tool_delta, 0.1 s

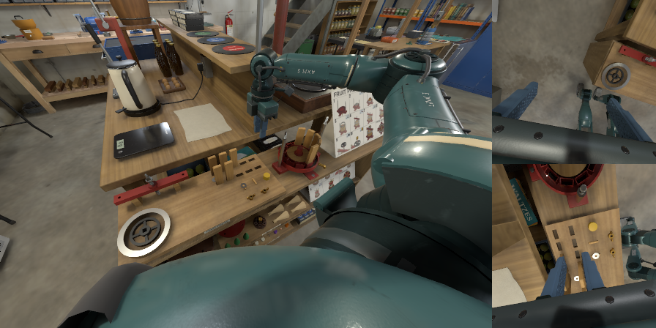R 49 338 481, 0 100 0, 47 0 -88, 26. L -533 146 98, 0 100 0, 82 0 58, 110. Base. Head -35 46. Camera 555, 0 72 69, 100 0 0

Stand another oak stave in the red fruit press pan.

R452465528501499500500 L500500500500500500500 B500500500
